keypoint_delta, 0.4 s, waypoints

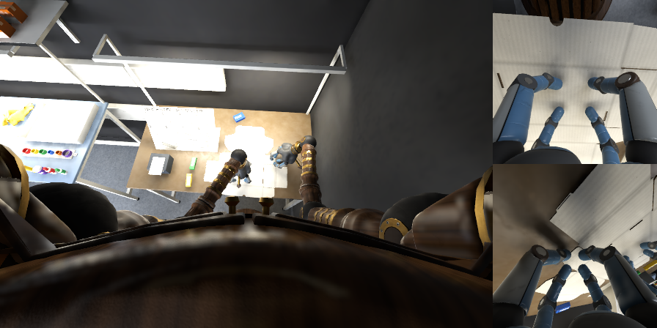R 190 1080 451, -47 88 4, -88 -47 7, 28, tips 0 -24 178, 23 0 178, 0 23 179, -23 0 178. L -39 1091 351, 0 100 0, -73 0 -69, 74, tips 0 47 178, 45 0 177, 0 -46 177, -45 0 177. Base. Head 2 69. Camera 1111, 0 93 36, 100 0 0

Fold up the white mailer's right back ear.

R482502501504502500496498501t500500500i501500501m500501501r499500501 L497512496497500501505498505t500501501i503500501m500498501r498500501 B500500500 E499500
